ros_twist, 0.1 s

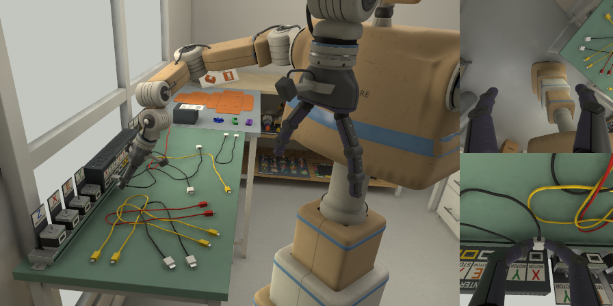R 466 -458 54, 34 -28 -90, 64 77 1, 14, tips 0 -11 146, 0 19 146. L 377 161 363, 0 0 -100, 0 -100 0, 126, tips 0 75 146, 0 -74 147. Base. Camera 749 447 583, -54 -73 -42, -81 58 5

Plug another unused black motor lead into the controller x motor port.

right_twist: {linear: {x: 0.024, y: -0.027, z: 0.010}, angular: {x: 0.08, y: -0.08, z: 0.04}}
right_gripper: {position: 0.000}
right_thumb: {thumb_x: 0.000, thumb_y: 0.000, thumb_z: 0.000}
right_index: {index_x: 0.000, index_y: 0.000, index_z: 0.000}
left_twist: {linear: {x: 0.000, y: 0.000, z: 0.000}, angular: {x: 0.00, y: 0.00, z: 0.00}}
left_gripper: {position: 0.126}
left_thumb: {thumb_x: 0.000, thumb_y: 0.000, thumb_z: 0.000}
left_index: {index_x: 0.000, index_y: 0.000, index_z: 0.000}
cmd_vel: {linear: {x: 0.000, y: 0.000}, angular: {z: 0.00}}
